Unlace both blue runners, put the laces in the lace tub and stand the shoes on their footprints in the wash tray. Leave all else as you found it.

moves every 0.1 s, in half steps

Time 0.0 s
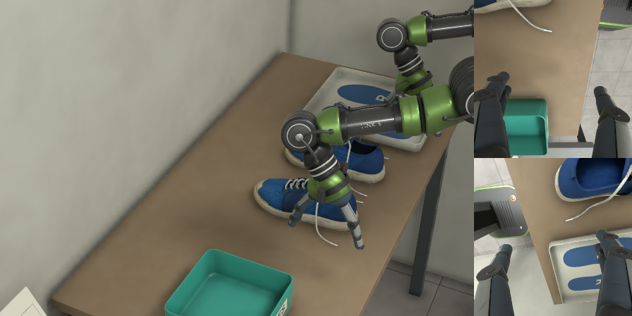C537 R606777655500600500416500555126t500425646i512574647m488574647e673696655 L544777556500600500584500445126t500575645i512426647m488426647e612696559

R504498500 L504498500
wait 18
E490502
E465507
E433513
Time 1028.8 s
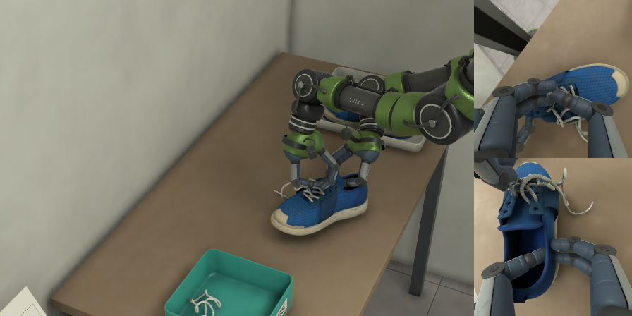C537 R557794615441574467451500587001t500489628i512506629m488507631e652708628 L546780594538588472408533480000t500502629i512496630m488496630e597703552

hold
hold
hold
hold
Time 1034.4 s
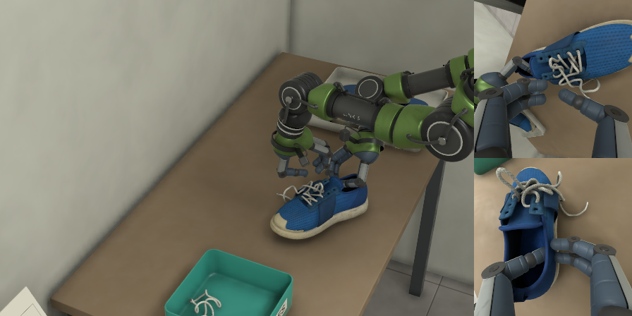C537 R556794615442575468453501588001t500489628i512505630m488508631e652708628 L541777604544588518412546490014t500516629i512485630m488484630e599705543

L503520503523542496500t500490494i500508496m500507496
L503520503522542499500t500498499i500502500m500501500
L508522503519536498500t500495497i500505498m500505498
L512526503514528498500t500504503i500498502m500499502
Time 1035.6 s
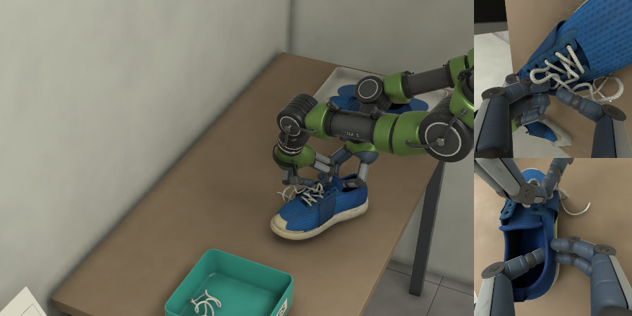C537 R557794615442575468453501588001t500489628i512505630m488508631e652708628 L545786606551584517415547522009t500513629i512487630m488487630e597705543

hold
Lt500502501
Lt500502502
Lt500497501i500505500m500505500
hold
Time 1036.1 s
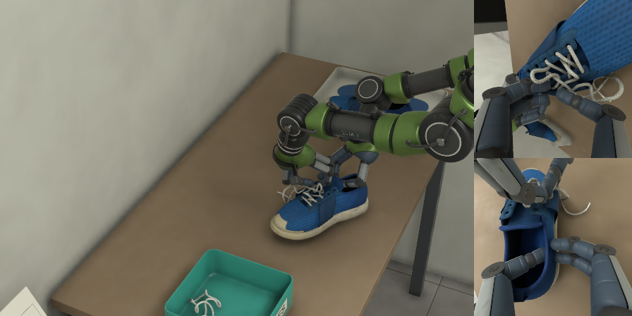C537 R557794615442575468453501588001t500489628i512505630m488508631e652708628 L544786606551584517415547522006t500512629i512489630m488489630e597705543

Lt500496501
Lt500496500i500505500m500505500
Lt500496500i500505500m500505500
Lt500496500i500505500m500505500
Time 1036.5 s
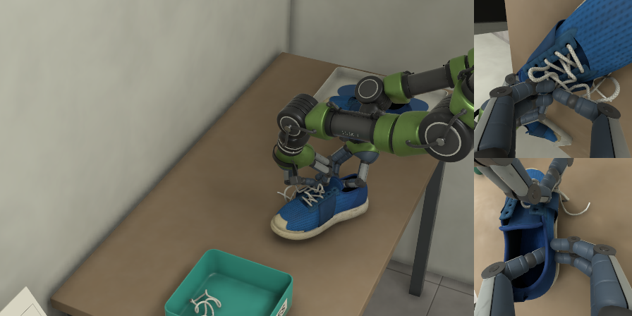C537 R557794615442575468453501588001t500489628i512505630m488508631e652708628 L545786606551584517415547522000t500508629i512495631m488494631e597705543

Lt500496501i500505500m500505500
Lt500498501i500505500m500505500
Lt500495497i500505497m500504498
Lt500488491i500510493m500509494
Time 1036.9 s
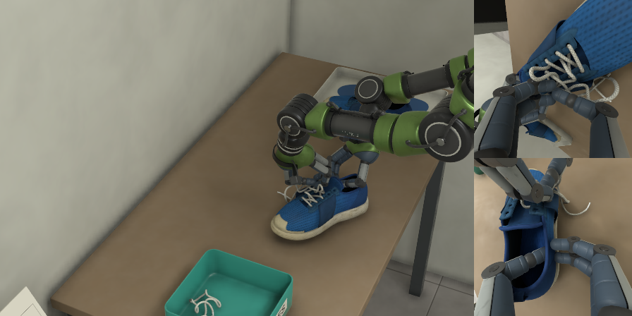C537 R557794615442575468453501588001t500489628i512505630m488508631e652708628 L545786606551584517415547522000t500507630i512496632m488498631e597705543

Lt500489492i500509494m500507495
L503498501t500491494i500508495m500505496
Lt500494497i500506497m500502499
Lt500495498i500505498m500501500
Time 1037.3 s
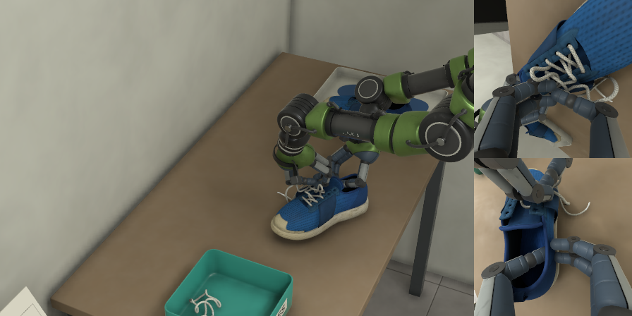C537 R557794615442575468453501588001t500489628i512505630m488508631e652708628 L545786606551584517415548522000t500506629i512496631m488500629e597705543

Lt500495497m500502499
Lt500494497i500506497
Lt500493496
Li500507496m500504497
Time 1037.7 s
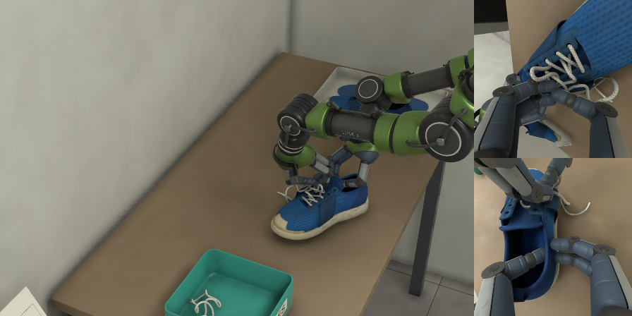C537 R557794615442575468453501588001t500489628i512505630m488508631e652708628 L545786606551584517415548522000t500506629i512496631m488499630e597705543

L502498499t500493495
L502496499t500492495
L500494500i500508495m500504497
L500492500t500491494m500505497
L497492499i500509495
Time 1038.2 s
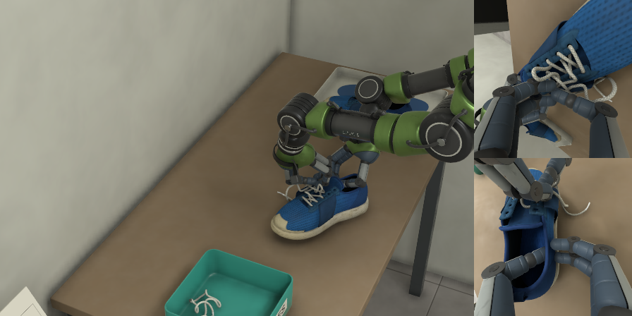C537 R557794615442575468453501588001t500489628i512505630m488508631e652708628 L545785606551584517415548522000t500506629i512496631m488499630e597705543

L499490498t500490493
L498488496i500510494m500506496
L498486496t500489493
L498484495t500489492
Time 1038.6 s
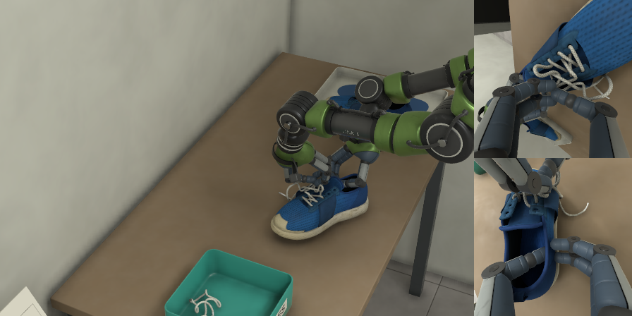C537 R557794615442575468453501588001t500489628i512505630m488508631e652708628 L544784605551584517415548522000t500506629i512496631m488500629e598705542

L498480495m500506496
L499476492t500488491i500511493m500507495
L500474489i500512493
L500474489
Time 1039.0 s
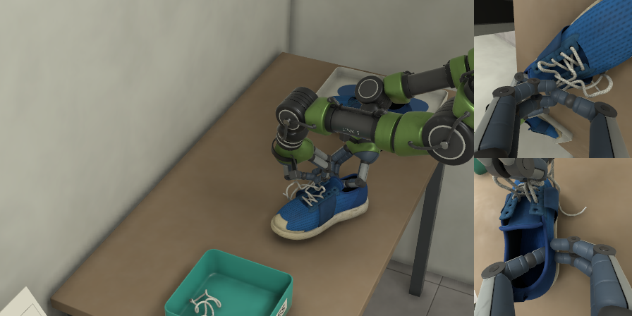C537 R557794615442575468453501588001t500489628i512505630m488508631e652708628 L544781604551584517415548522000t500505629i512496631m488500629e599706541

L499480492t500487490i500512492m500508495
Li500513492
Lt500486489m500508494
Li500513491m500508494
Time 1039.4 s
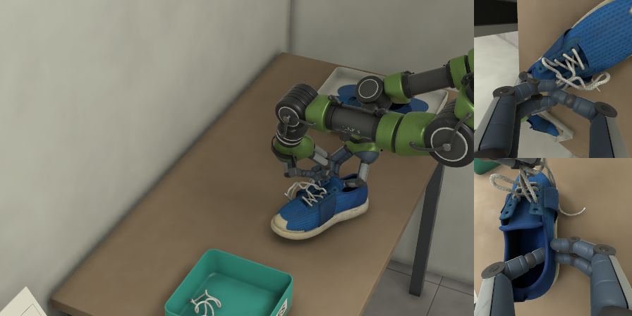C537 R557794615442575468453501588001t500489628i512505630m488508631e652708628 L543778603551584517415548522000t500505629i512496631m488501629e599706540

Lt500485489i500514491
Lt500485488m500509494
L503496497i500515490
L504490489t500484487m500509493
L504484480501500502500
L506478473
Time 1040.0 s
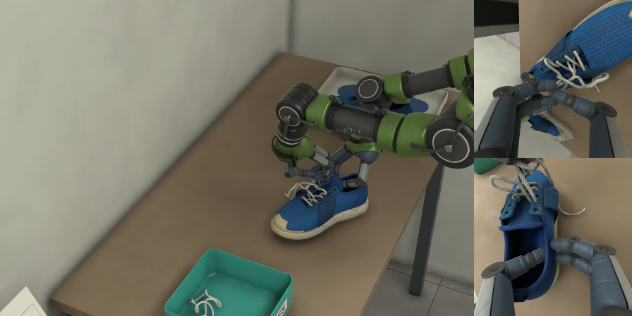C537 R557794615442575468453501588001t500489628i512505630m488508631e652708628 L544777601551584517415547522000t500505629i512496631m488501629e600707539

L505472467
L505468463
L507466462
L507466462
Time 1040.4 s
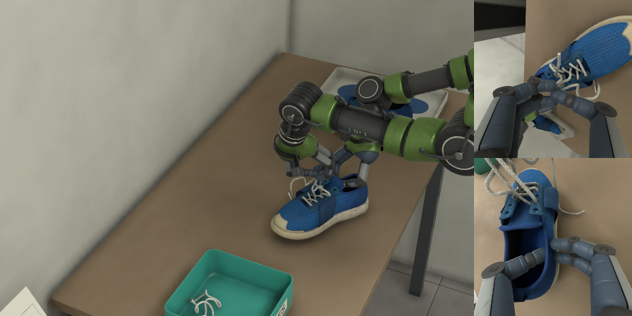C537 R557794615442575468453501588001t500489628i512505630m488508631e652708628 L544772596550585517414547522000t500505629i512496631m488501629e604708536

L507468462500500500500m500509494
L506468464
L505476472
L503486483t500486489
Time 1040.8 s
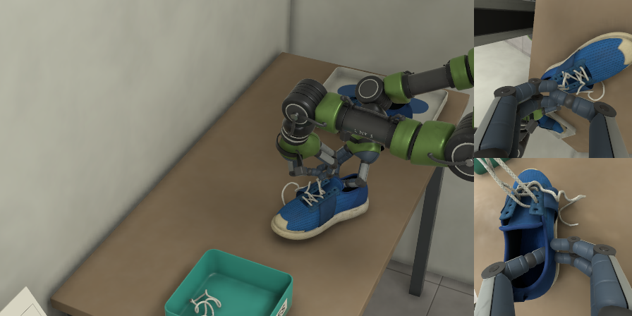C537 R557794615442575468452501588001t500489628i512505630m488508631e652708628 L545768591550585518414546522000t500504628i512497631m488501629e607709533

L502494495500500500500
hold
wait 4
L503500501t500487490i500512492m500507495
L503502501t500498496i500501496m500497499
